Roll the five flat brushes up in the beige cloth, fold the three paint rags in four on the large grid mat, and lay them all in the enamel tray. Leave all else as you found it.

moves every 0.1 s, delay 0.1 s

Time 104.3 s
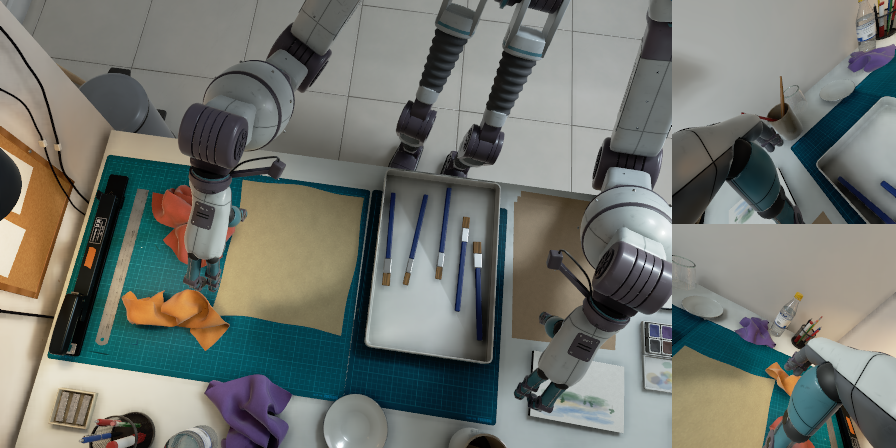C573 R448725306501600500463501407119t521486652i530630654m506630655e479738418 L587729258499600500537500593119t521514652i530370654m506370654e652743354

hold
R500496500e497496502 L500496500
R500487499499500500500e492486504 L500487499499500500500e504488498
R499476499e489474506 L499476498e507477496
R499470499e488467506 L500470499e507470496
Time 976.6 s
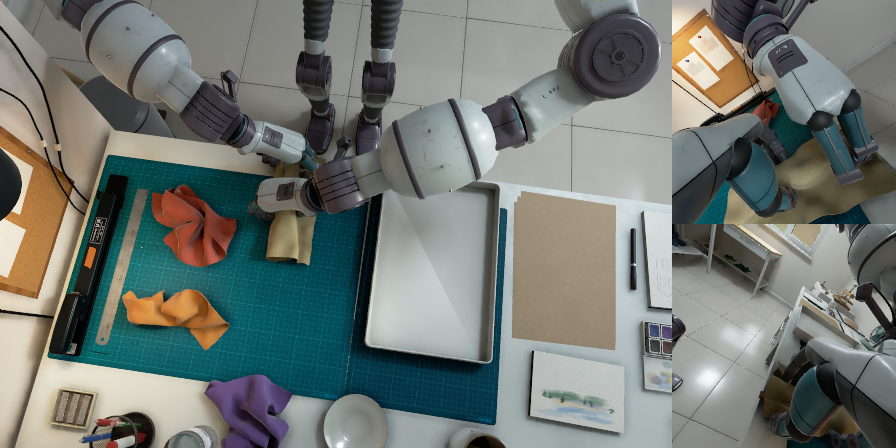C573 R473755362501600500598499479049t521524653i530591655m505596655e363673435 L471754335498600500600502492042t521473653i529410654m506411654e599661362

hold
hold
R500501502t500501500 L501500502
R500501504 L501500503
R500501505 L501501504
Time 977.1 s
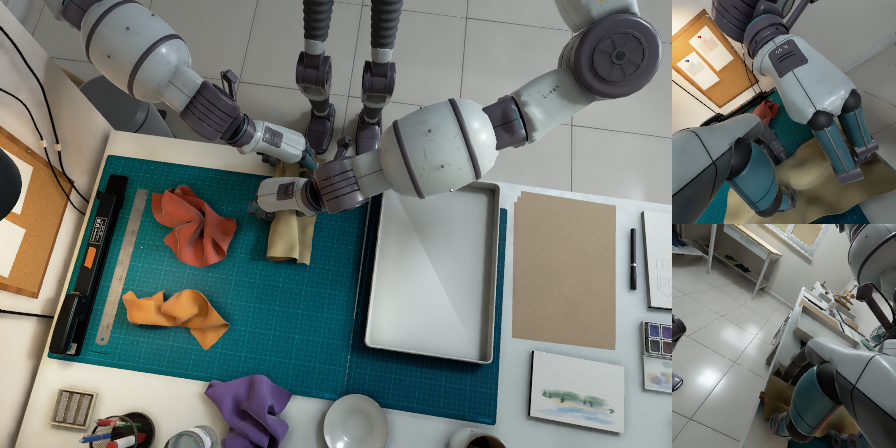C573 R473755363501600500598499480049t521524653i530591655m505596655e363673435 L471754336498600500600502492042t521473653i529410654m506411654e599660362

R501501505 L500501505
R501501506 L500500506
R501501507 L500500508
R500500508 L501500508
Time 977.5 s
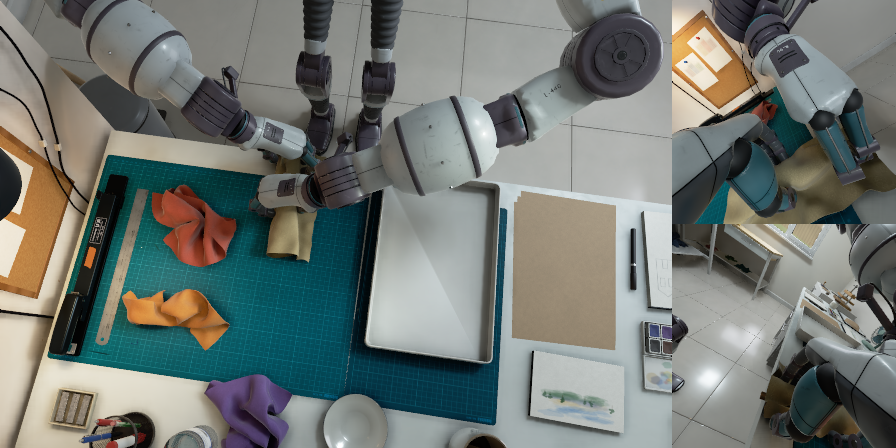C573 R473755365501600500598499480049t521524653i530591655m505597655e362673436 L471754338498600500600502492042t521473653i529410654m506411654e600661362

R500500508 L501501508e502498500
R501500508 L501500508e502497499
R501501508 L501500508
R501501508 L501501508
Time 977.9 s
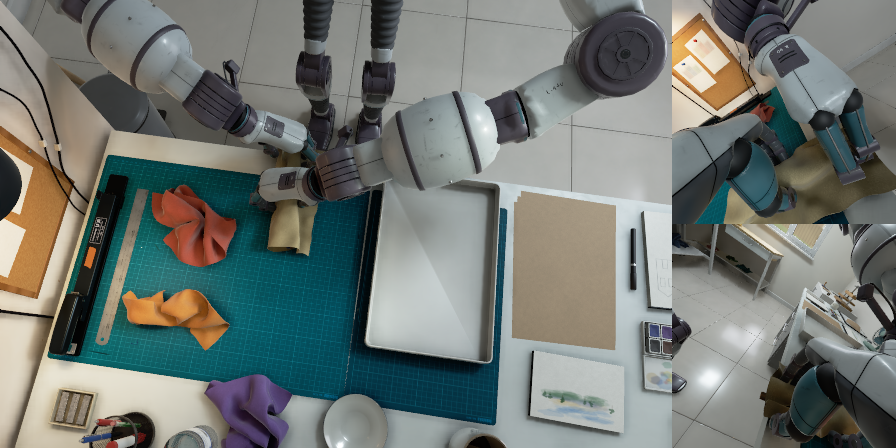C573 R474755368501600500598499480049t521524653i530591655m505597655e361673438 L471754340498600500600502492042t521473653i529410654m506411654e601660362

R501500508 L501500508
R501500508 L501501509
R501500508 L501500509
R501500508 L501500508
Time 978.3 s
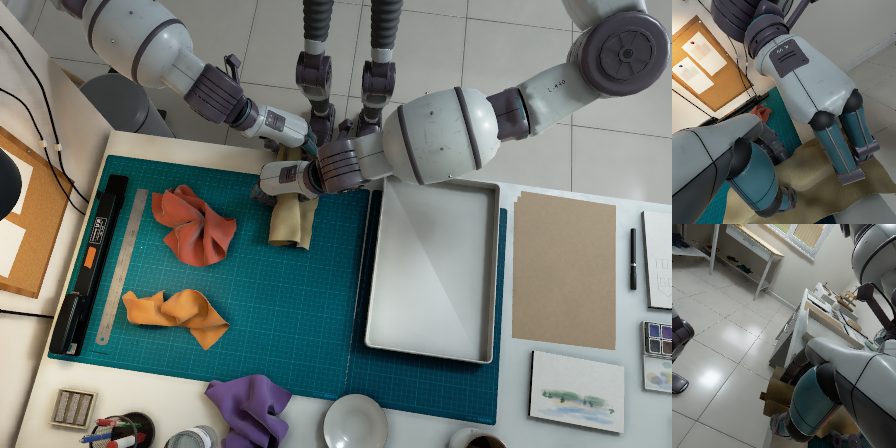C573 R474755371501600500598499480049t521524653i530591655m505596655e360673440 L472754344498600500600502492042t521473653i529410654m506411654e602660363

R501500508 L501500508
R501500506 L501501506
R500501505 L500501505
R500501504 L500501504
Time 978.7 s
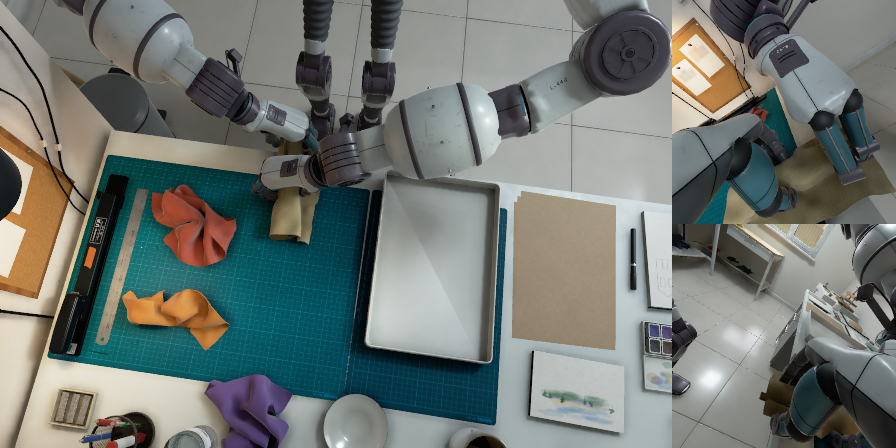C573 R474755374501600500598499480049t521524653i530591655m505596655e360673441 L472754347498600500600502492042t521473653i529410654m506411654e603660363

R500500504 L500500504
hold
hold
L500501501
